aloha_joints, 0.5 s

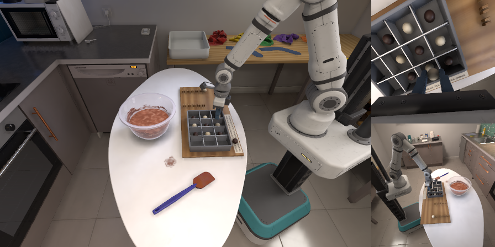R joints 39 23 129 0 28 5, 368 -249 90, -1 0 -100, -69 -73 0, 26. Torso joints 532. Base. Camera 818 307 688, -32 -65 -69, -90 44 1
[0.679, 0.410, 2.252, -0.008, 0.491, 0.084, 0.24, 0.532, 0.000, 0.000, 0.000]

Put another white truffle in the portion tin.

[0.375, 0.391, 2.315, 0.009, 0.444, 0.064, 0.23, 0.532, 0.000, 0.000, -0.001]
